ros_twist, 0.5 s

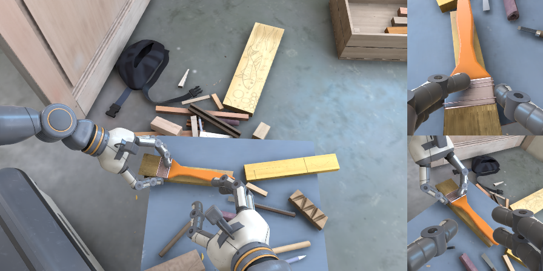R 531 -237 458, 24 77 -60, 95 -7 30, 33, tips 0 -25 146, 12 24 147, -12 25 147. L 531 -83 303, 47 -57 -67, -85 -49 -19, 33, tips 0 26 145, 12 -13 143, -12 -35 147. Camera 410 -352 1015, 31 33 -89, 74 -68 0

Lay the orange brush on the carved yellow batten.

right_twist: {linear: {x: 0.000, y: 0.000, z: 0.000}, angular: {x: 0.00, y: 0.00, z: 0.00}}
right_gripper: {position: 0.035}
right_thumb: {thumb_x: 0.000, thumb_y: -0.004, thumb_z: -0.001}
right_index: {index_x: 0.000, index_y: 0.004, index_z: 0.000}
right_middle: {middle_x: 0.000, middle_y: 0.004, middle_z: 0.000}
left_twist: {linear: {x: -0.001, y: -0.001, z: -0.013}, angular: {x: 0.00, y: 0.00, z: 0.00}}
left_gripper: {position: 0.017}
left_thumb: {thumb_x: 0.000, thumb_y: 0.004, thumb_z: 0.002}
left_index: {index_x: 0.000, index_y: 0.000, index_z: 0.000}
left_middle: {middle_x: 0.000, middle_y: -0.007, middle_z: 0.002}
